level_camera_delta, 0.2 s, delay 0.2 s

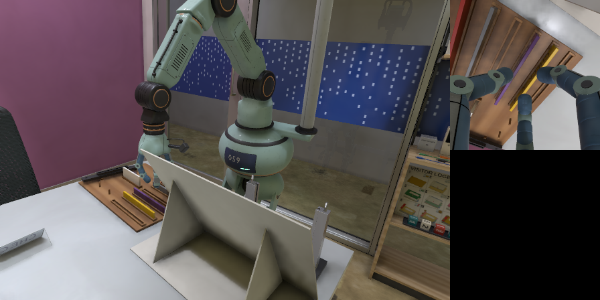R -184 378 736, 1 100 1, -66 1 -75, 32, tips 0 -24 146, 21 12 147, -21 12 147. Base. Camera 491, 2 34 94, 100 -7 0

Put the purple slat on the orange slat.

R487534507500501501501i500500499m500501500
